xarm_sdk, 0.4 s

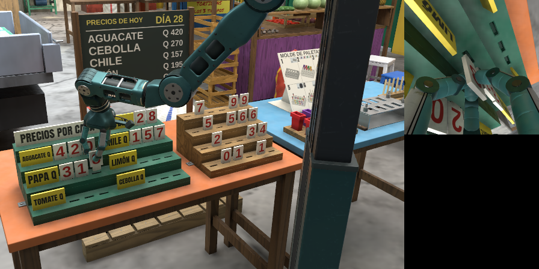R 570 -53 128, 15 20 -97, 35 90 25, 2, tips 0 -7 150, 12 7 152, -6 3 151. Base. Camera 60 1063 709, 14 -91 -39, -99 -16 2
arm.set_servo_cartesian([569.7, -52.7, 128.0, 165.8, 3.9, 157.9])
arm.set_gripper_position(11)
arm.move_thumb(0.0, -7.4, 150.3)
arm.move_index(11.8, 6.8, 152.2)
arm.move_middle(-5.9, 3.4, 150.7)
base.move(0.0, 0.0, 0.0)

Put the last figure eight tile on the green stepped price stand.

arm.set_servo_cartesian([571.5, -51.6, 116.4, 165.8, 3.9, 157.9])
arm.set_gripper_position(6)
arm.move_thumb(0.0, 3.7, 144.0)
arm.move_index(-8.8, -4.9, 138.7)
arm.move_middle(11.1, -6.5, 138.1)
